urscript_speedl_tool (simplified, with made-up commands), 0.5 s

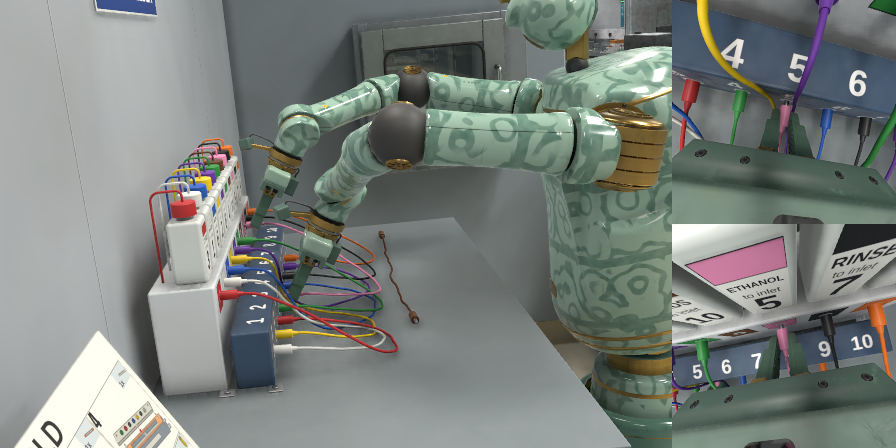R -196 361 1475, -50 86 -2, -4 0 100, 12. L -119 457 1300, -49 87 -1, -3 0 100, 12. Base. Camera 504, -2 25 97, 100 9 0

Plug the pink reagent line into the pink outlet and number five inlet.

right: speedl(in_tool([0.022, 0.000, 0.015, -0.01, 0.03, 0.00]), a=5)
right: rq_move(254)
left: speedl(in_tool([0.024, -0.001, 0.015, 0.00, 0.04, 0.00]), a=5)
left: rq_move(255)
set_base([0.000, 0.000, 0.000])
